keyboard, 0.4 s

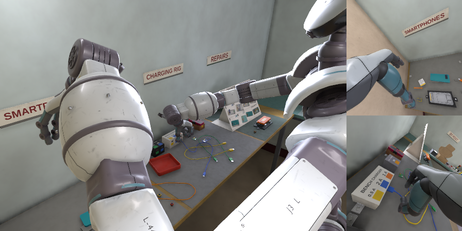R 69 758 1223, 2 100 3, 72 -3 69, 18, tips 24 31 135, 26 85 136, 9 55 93. L -267 337 540, 1 100 0, 95 -1 -30, 119, tips 22 14 152, 30 -130 154, 6 -130 154. Base. Camera 825, 0 44 90, 100 0 0

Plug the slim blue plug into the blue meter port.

R> d18 r25 s32 q16 z2
